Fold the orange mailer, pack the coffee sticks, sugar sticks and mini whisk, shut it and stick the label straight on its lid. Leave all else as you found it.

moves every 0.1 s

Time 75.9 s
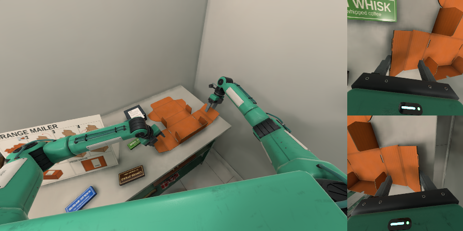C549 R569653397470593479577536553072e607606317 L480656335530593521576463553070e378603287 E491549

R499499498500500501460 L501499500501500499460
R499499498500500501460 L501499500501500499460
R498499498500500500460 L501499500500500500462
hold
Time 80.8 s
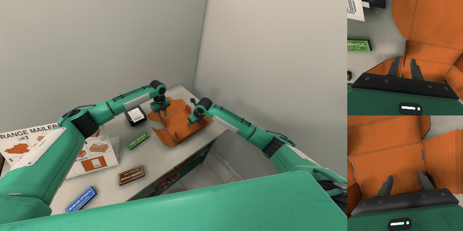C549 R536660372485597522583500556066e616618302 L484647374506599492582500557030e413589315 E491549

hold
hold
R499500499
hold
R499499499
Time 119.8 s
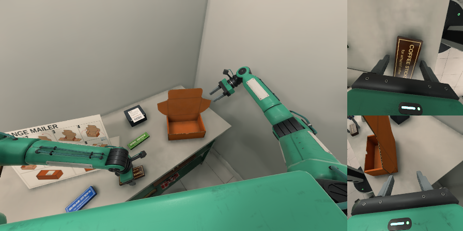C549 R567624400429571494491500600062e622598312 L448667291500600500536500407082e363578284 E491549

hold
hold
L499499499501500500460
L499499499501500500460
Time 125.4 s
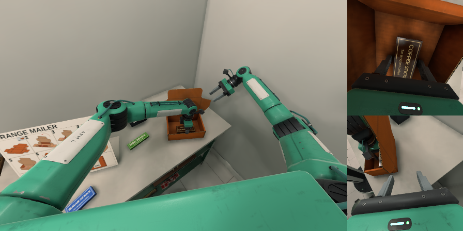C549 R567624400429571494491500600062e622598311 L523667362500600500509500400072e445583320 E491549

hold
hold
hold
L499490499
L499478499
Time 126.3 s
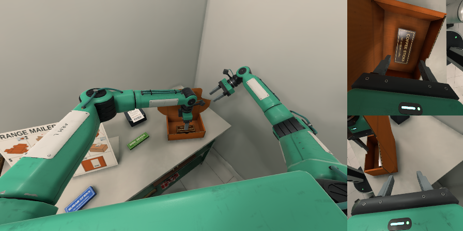C549 R566624400429570494491500600062e621598311 L518645359500600501512500401076e436571322 E491549

L457476471500494500500
L450490466500493500500e447490493
L448496464499492500500e446492489
L448497463499491500500
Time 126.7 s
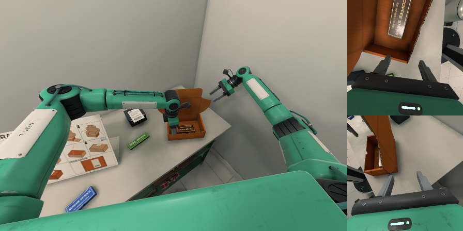C549 R567624400429571494491500600062e622598311 L498640345501600501523501403076e413565320 E491549

L449499463499491500500
L450501462499492500500
L451503461499492501500e454499477
L451505461499491501500e456499474
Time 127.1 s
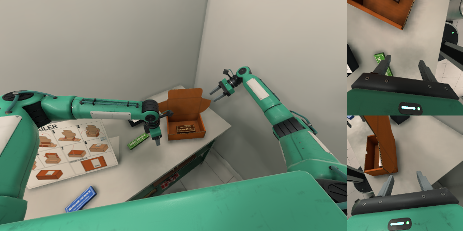C549 R567624400429571494491500600062e622598311 L476641329500600501535501406076e391564310 E491549

L452507461499491500500e453500469
L451507460500491500500
L451507461500491500500
L452506461499492500500
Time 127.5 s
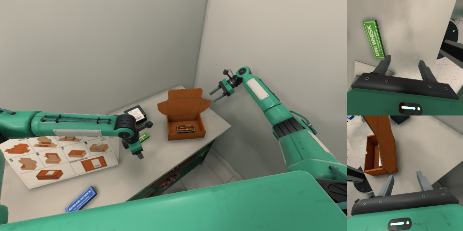C549 R567625400429571494491500600062e622599311 L455644312501600501548500412076e370565295 E491549

L453506461499492500500
L453506461500491501500
L453506461500491501500e464497443
L453506461499492500500e466494436
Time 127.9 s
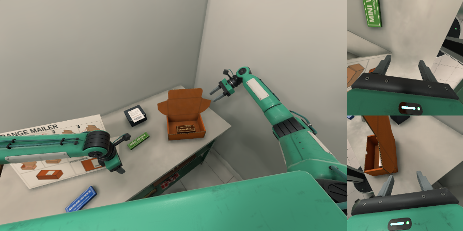C549 R567624400429571494491500600062e622598312 L434647295501600501559500419076e352565271 E491549

L453506462499492500500
L453506462500491500500
L453506461500491501500
L454506461500491501500
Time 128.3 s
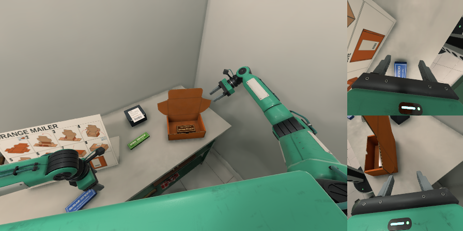C549 R567624400429571494491500600062e622598312 L414649279500600501569500428076e341563236 E491549

L455505463500492500500
L458505466499492500500
L469504474499494501500
L480502483500496501500
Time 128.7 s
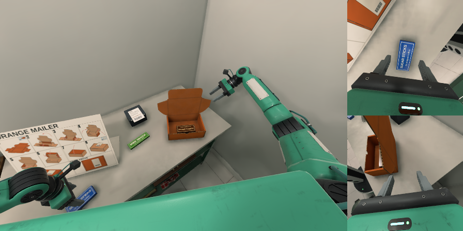C549 R567624401429571494491500600062e622598313 L397652266500600500576500435076e342558204 E491549

L490501492
hold
hold
hold
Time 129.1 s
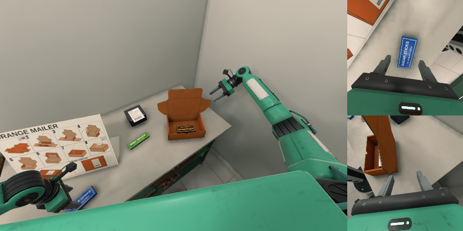C549 R567624400430571494491500600062e622598312 L396652265500600500577500436076e343557199 E491549

hold
hold
L501499499
L501499500
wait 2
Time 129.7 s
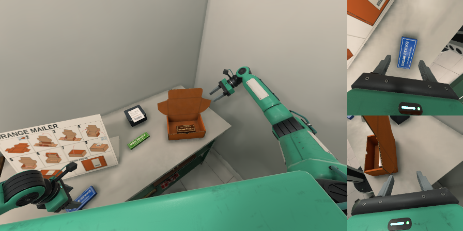C549 R567624400430571494491500600062e622598312 L396652265500600500577500436076e343557200 E491549

hold
L501506498
L501515497
L501526497
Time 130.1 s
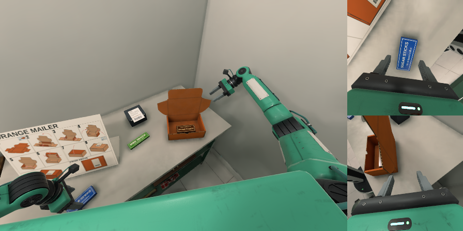C549 R567624400430571494491500600062e622598312 L396656265500600500577500436076e342558202 E491549

L501533497
L501529497
L501519498
L500508499
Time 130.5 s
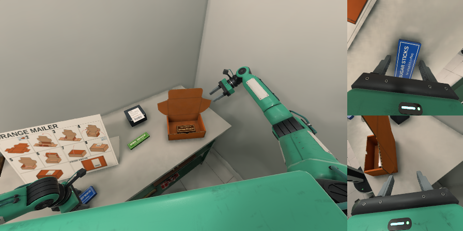C549 R567624400430571494491500600062e622598312 L396668264500600500577500436076e341560211 E491549

hold
hold
L501499499500500499460
L501499499500500499460
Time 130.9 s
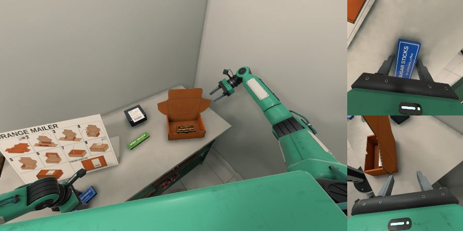C549 R567624400430571494491500600062e622598312 L396668264501600500577500436052e341560211 E491549

L500500499500500500460
L500500499500500500490
L500499499500500500490
L500499499500500501490
hold
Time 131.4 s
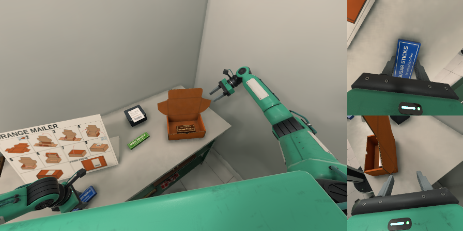C549 R567624400430571494491500600062e622598312 L396668264500600500577500436049e341560211 E491549

hold
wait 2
L501490499
L503480501500501500500
L513470509500503500500
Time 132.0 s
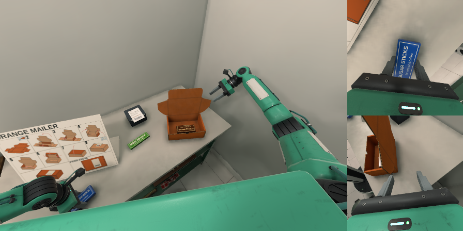C549 R567624400430571494491500600062e622598312 L397663264500600500576500435049e341559208 E491549

L525465518500504500500
L536470528500506500500
L544479534500508500500
L548483537500509500500e503511584
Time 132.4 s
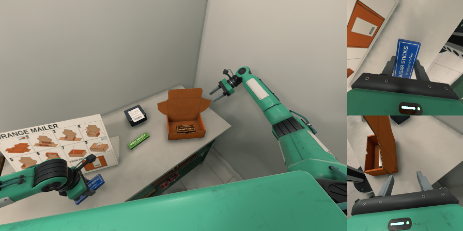C549 R567624401430571494491500600062e622598313 L412651276500600500570500429049e340563227 E491549

L548483537500508500500e511506586
L548482536500508500500e519504583
L548482535500509500500e524501577
L548483535500509500500e531499573
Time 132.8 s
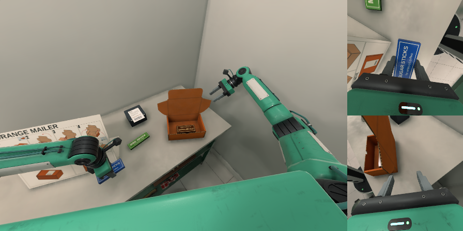C549 R567624400430571494492500600062e622598312 L433644292500600500560500420049e348565263 E491549

L547483536501508499500e536497565
L547483536501508499500e537495558
L547484536500509500500e542496555
L548489536500509500500e544497550
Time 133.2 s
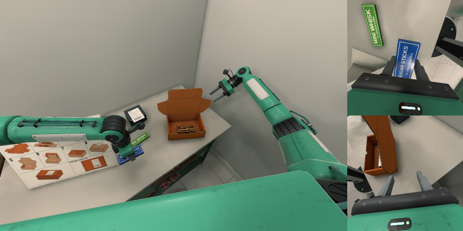C549 R567624400430571494491500600062e622598312 L454637308500600499549500413049e365563290 E491549

L548494536501508499500e544499543
L548499536501508499500e548502539
L548504536501509500500e549506535
L548506537501509500500e551508531
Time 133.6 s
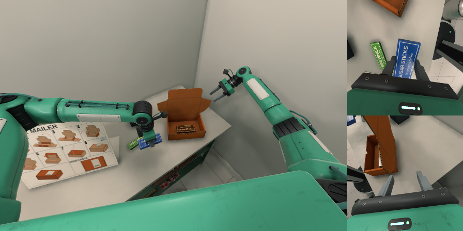C549 R567624400429571494491500600062e622598311 L476636325500600500537500407049e387564308 E491549

L548506537500508499500e549507526
L547506537501508499500e549506522
L547507538501509499500e551507519
L547507537501509499500e553507516
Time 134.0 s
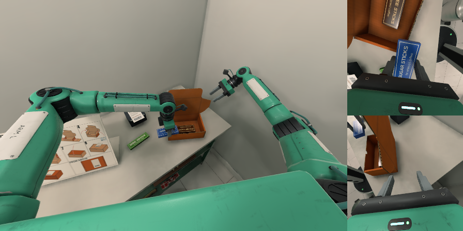C549 R567624400429571494491500600062e622598311 L498639342500600499525499403049e410566318 E491549

L547506537501509500500
L546506536501508500500
L542506534501507499500
L530504525501506499500
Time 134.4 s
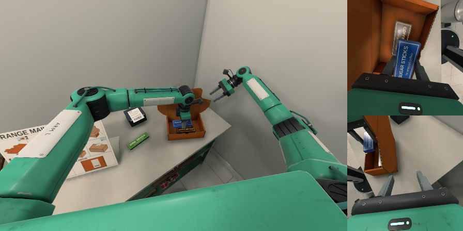C549 R567624400429571494492500600062e621598311 L518642358500600499513499401049e434570322 E491549

L518502516501504500500
L507501508502502500500
L500500502
hold
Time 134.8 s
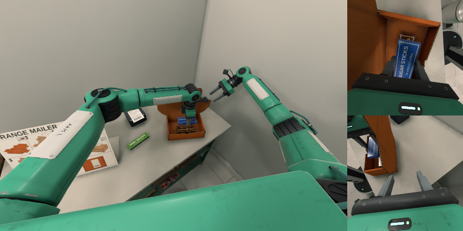C549 R567624400429571494491500600062e621598311 L524643362500600500508500400049e441571322 E491549

hold
hold
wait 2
L498499498
hold
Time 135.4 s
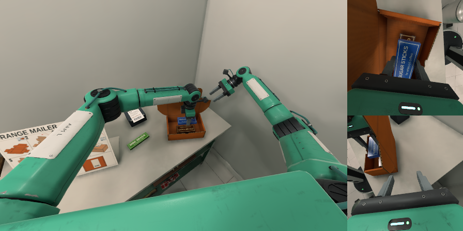C549 R567624400429571494491500600062e621598311 L524643362500600500509500400049e441571322 E491549

L498499499
hold
hold
L499510499
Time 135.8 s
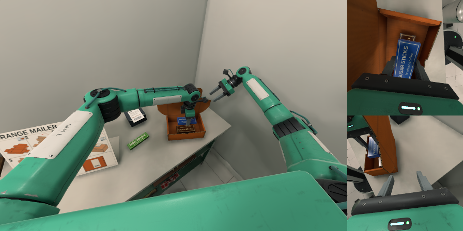C549 R567624400429571494491500600062e622598311 L523643362500600500509500400049e441571322 E491549

L499523499e507513498
L499532498e508516497
L499534498
L499527499
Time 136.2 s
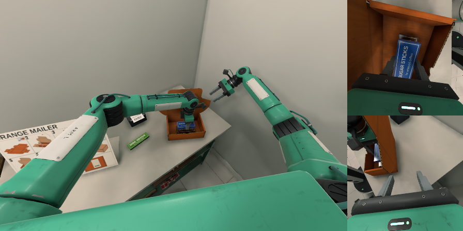C549 R567625400429571494491500600062e621598311 L523656362500600500509500400049e443578321 E491549

L499517499
L499509498
L499506499500500500517
hold
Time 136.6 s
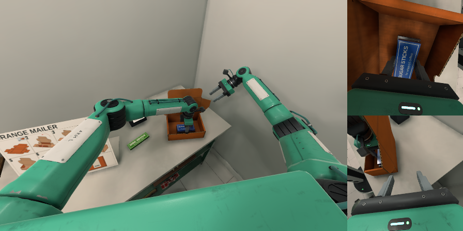C549 R567625400429571494491500600062e622599311 L523662362500600500509500400060e444581320 E491549

hold
L499499498
hold
hold
L499490499
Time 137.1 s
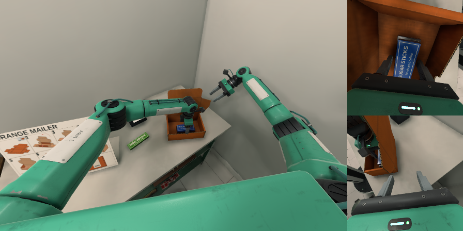C549 R567625400429571494491500600062e621599311 L523662362500600500509500400066e444582320 E491549

L499479499
L496464498500499500500e494480505
L490454495500498500503e484474505
L474461487500495500500e468479503
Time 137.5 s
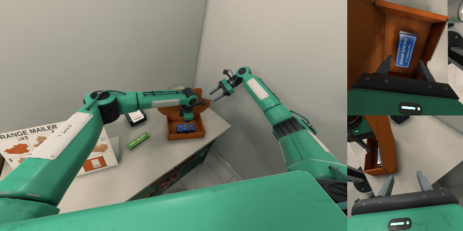C549 R566624400429570494491500600062e621599311 L520646361500600500511500401069e439573322 E491549

L458474480500491500500e452484499
L448486477500489500500e447491495
L445494476499488500500e445495490
L445496476499487500500e445497486
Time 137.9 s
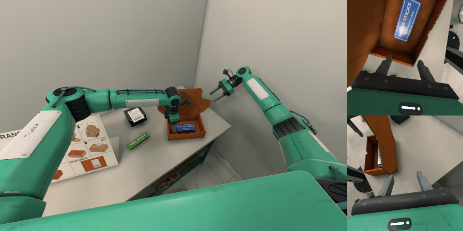C549 R567624400429571494491500600062e622598311 L498641351500600500528500404069e416568320 E491549

L445497476500487500500e447497483
L444502479500487500500e447499479
L443506483499486500500e452501477
L443512489499485500500e456504475
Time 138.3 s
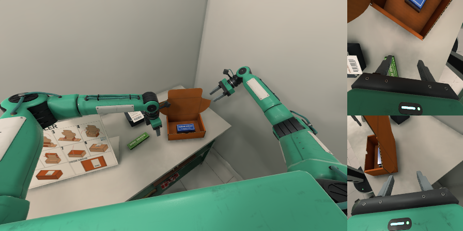C549 R567624400429571494491500600062e622599311 L474642344501600501547500412069e392566311 E491549

L443516493499485500500e459507473
L445517495499485500500e462507472
L449516497500486500500e468505474
L462512497500490501500
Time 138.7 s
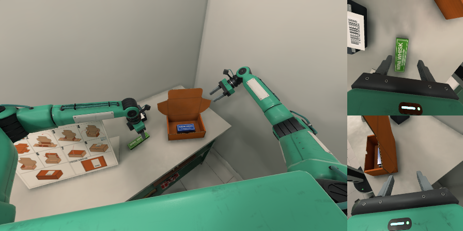C549 R567624400429571494491500600062e622598311 L451649343501600500565500424069e375568299 E491549

L476507497500493501500
L489503499
hold
L500499499500500500500
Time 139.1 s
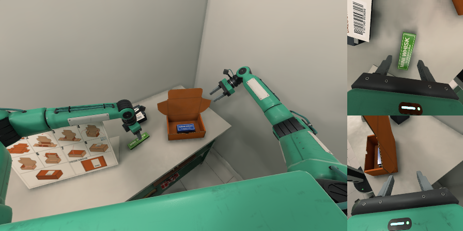C549 R567624400429571494491500600062e622598311 L447651342500600500568500427069e371569295 E491549

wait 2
L499499499
L499501499
L499506499
L500513498500501500500
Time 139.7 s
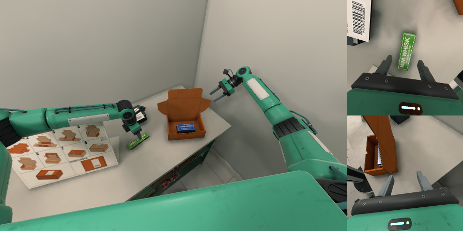C549 R567624400429571494491500600062e622598311 L447652342500600500568500427069e371570295 E491549

L500521498
L499526497500501500500
L499527498
L499523498
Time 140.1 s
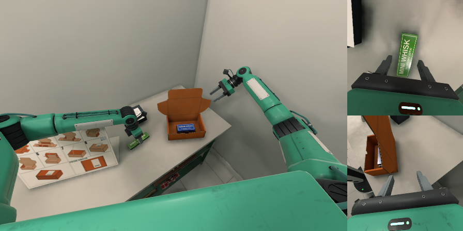C549 R567624400429571494491500600062e622598311 L447663342500600500567500426069e373576296 E491549

L499515498
L500508499
hold
L500500499
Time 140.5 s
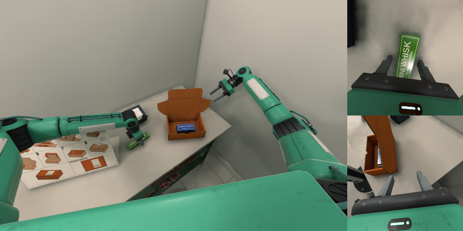C549 R567624400429571494491500600062e622598311 L447668342500600500567500426069e374578296 E491549

L500499499501501500460
L499499499500501500460
L499499499500500500460
L500499499500500500460e501496502
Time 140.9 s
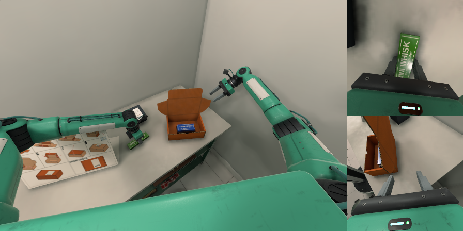C549 R567624400429571494491500600062e622598311 L447667342500600500567500425041e373578296 E491549

L500499498500500500490
L499500499500500500490
L499500499500500500490
hold
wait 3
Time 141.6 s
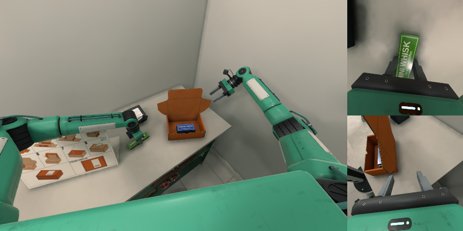C549 R567624400429571494491500600062e622598311 L447668342500600500567500425040e374578296 E491549

L499491499
L501480499
L511468500500502500500
L523461500500506500500
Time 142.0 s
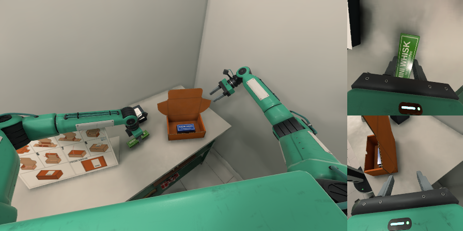C549 R567624400429571494491500600062e622598311 L449660342500600500566500425040e374574297 E491549

L536463501500509500500
L545469502500511500500e528487525
L549471503500512500500e534488527
L549472503500512500500e537488526
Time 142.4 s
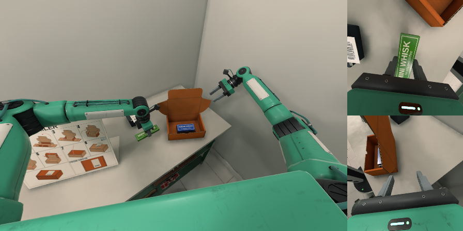C549 R567624400429571494491500600062e622598311 L467645343500600500553500415040e385568306 E491549

L550476504500513499500e541490525
L552481508500513499500
L552491514500512500500
L552499519501512500500
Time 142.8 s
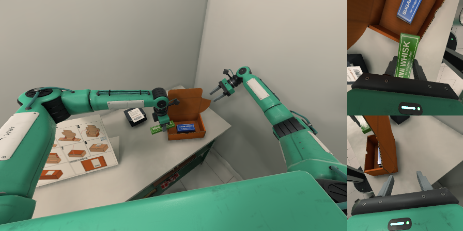C549 R567624400429571494491500600062e622598311 L490637348500600500536500407040e404565317 E491549

L551505521501513499500
L550508522501513499500e557508513
L548508522501511499500e556507509
L545507521501510499500e553509505
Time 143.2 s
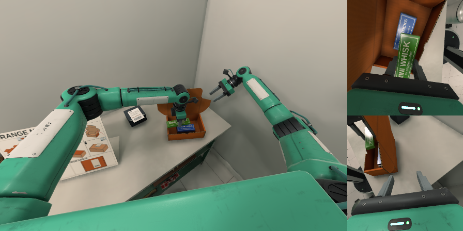C549 R567624400429571494491500600062e622598311 L513641357500600499517499402040e428568322 E491549

L533506515501508500500e542507502
L521504509501506500500
L508501505
hold
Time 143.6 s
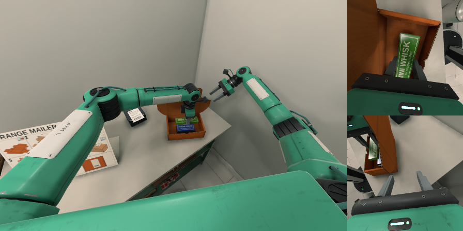C549 R566624400429571494492500600062e621598311 L523642362500600500508500400040e441570322 E491549

hold
hold
L499509498
L500518498
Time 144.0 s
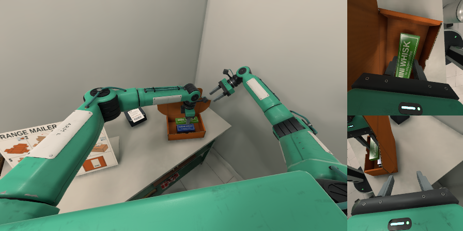C549 R567624400429571494491500600062e622598311 L523644362500600500508500400040e441571322 E491549

L499525498
L499527498
L499521498
L500513499
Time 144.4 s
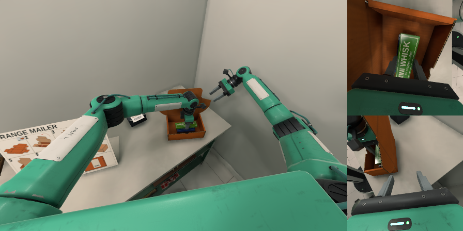C549 R567624400429571494491500600062e622598311 L523655362500600500508500400040e442578321 E491549

L499508499
L499506498500500500518
hold
hold
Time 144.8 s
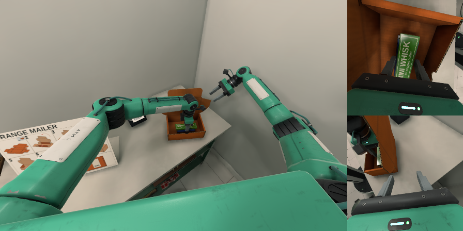C549 R567624400429571494491500600062e622598311 L523658362500600500508500400058e443580321 E491549

L499499499
Le503498500
L499499499
hold
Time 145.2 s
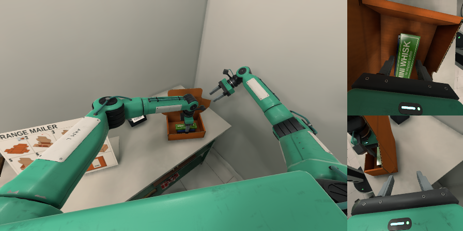C549 R567624400429571494491500600062e622598311 L523658362500600500508500400058e443579321 E491549

hold
hold
L499490499
L498479498500500500478
L493465498500499499500
